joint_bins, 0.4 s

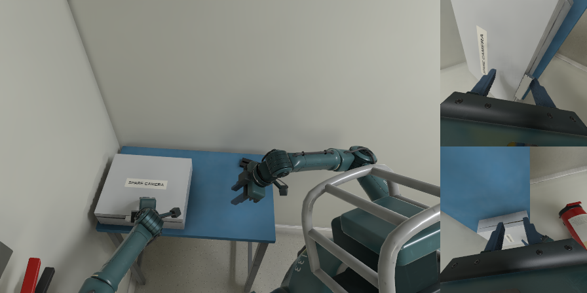R joints 71 24 -69 113 67 -80 21, 427 37 171, 24 45 -86, -88 48 0, 40. L joints 100 65 -119 112 -131 48 -47, 533 315 94, 62 0 -79, -72 40 -57, 72. Torso joints 371. Base. Camera 12 319 1034, 55 -29 -78, -43 -90 3

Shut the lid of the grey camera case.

128 128 128 128 128 128 128 92 124 127 128 127 124 126 131 167 128 128 128 128
